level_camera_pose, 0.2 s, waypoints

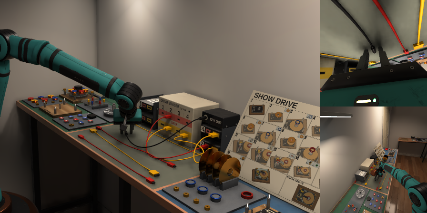R -123 559 1614, -7 82 57, -99 0 -13, 28. Camera 576, 1 27 96, 100 -3 0
R469640653493582557401500487028

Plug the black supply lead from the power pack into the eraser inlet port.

R469640653493582557401500487000
